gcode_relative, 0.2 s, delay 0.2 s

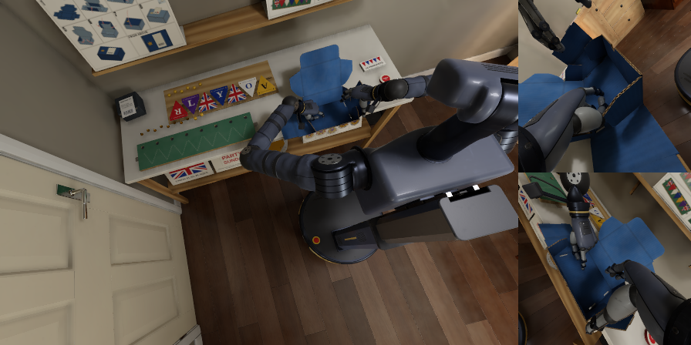R 418 -54 886, 0 0 -100, 87 50 0, 96, tips 16 -13 123, 21 106 124, 4 107 125, -12 107 122, -28 104 103. L 492 109 757, 13 -3 -99, -5 100 -4, 0, tips 33 -78 94, 27 -115 119, 5 -40 64, -10 -37 59, -22 -37 55. Base. Camera -86 407 1806, 33 2 -94, -24 -97 -10

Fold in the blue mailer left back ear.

T1 G91 G1 X0.1 Y-0.5 Z0.0 A0.0 B0.0 C0.0 S95.8
T2 M100 (index) 0.2 3.6 0.6
